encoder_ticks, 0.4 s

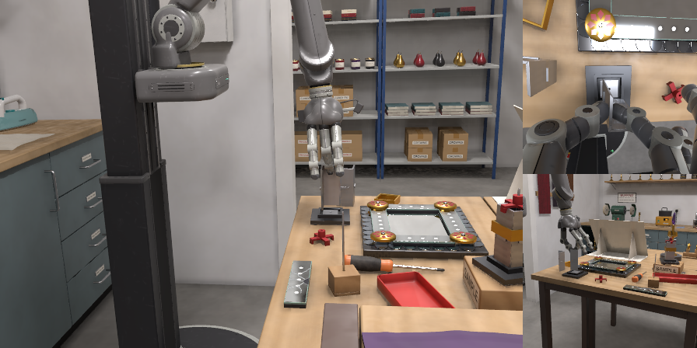R joints 3 36 -7 133 -18 5 102, 458 -91 144, 11 -11 -99, -8 -99 10, 0, tips 0 -12 175, 30 95 176, 0 9 178, -30 95 176. Torso joints 918. Camera 454 -1507 485, -12 96 -25, 99 11 -4
2080,2454,1968,3566,1839,2099,3207,0,0,-12,175,30,95,176,0,9,178,-30,95,176,918

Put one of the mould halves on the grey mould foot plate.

2056,2456,1964,3570,1841,2094,3208,0,0,6,167,30,95,176,0,-20,162,-30,95,176,918
